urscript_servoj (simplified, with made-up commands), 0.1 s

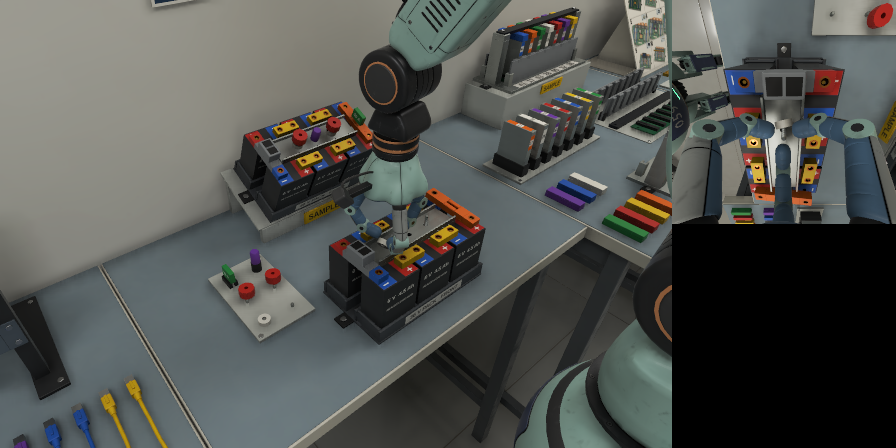R joints -3 9 129 -1 35 38, 346 19 123, 0 0 -100, 83 -55 0, 23, tips 0 -20 132, 17 9 132, -17 9 132. Torso joints 289. Base. Camera -11 444 584, 59 -52 -62, -67 -74 -1
servoj([-0.0578, 0.1534, 2.2537, -0.0207, 0.6144, 0.6626])
rq_move(214)
set_thumb([0.000, -0.020, 0.132])
set_index([0.017, 0.009, 0.132])
set_middle([-0.017, 0.009, 0.132])
set_torso([0.289])
set_base([0.000, 0.000, 0.0000])

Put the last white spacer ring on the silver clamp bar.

rq_move(210)
set_index([0.018, 0.009, 0.132])
set_middle([-0.018, 0.009, 0.132])
